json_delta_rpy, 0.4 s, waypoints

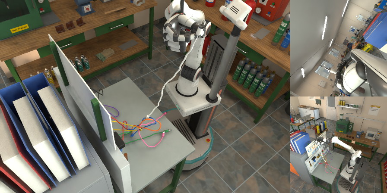R 417 443 955, -22 96 20, 98 22 1, 0, tips 24 58 155, 26 77 156, 10 64 89, -15 61 80, -31 60 72. Base. Camera 831 953 1409, -26 -58 -77, -92 39 1

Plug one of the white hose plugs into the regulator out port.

{"arm": {"position": {"x": 4.8, "y": -34.3, "z": 41.1}, "rotation": {"roll": 2.9, "pitch": 0.7, "yaw": 0.1}, "thumb": {"thumb_x": 2.2, "thumb_y": 14.8, "thumb_z": -8.3}, "index": {"index_x": 3.0, "index_y": -12.7, "index_z": -7.5}, "middle": {"middle_x": 0.0, "middle_y": 0.1, "middle_z": 0.8}, "ring": {"ring_x": -0.3, "ring_y": 0.3, "ring_z": -0.4}, "little": {"little_x": 0.9, "little_y": -0.6, "little_z": 0.4}}}
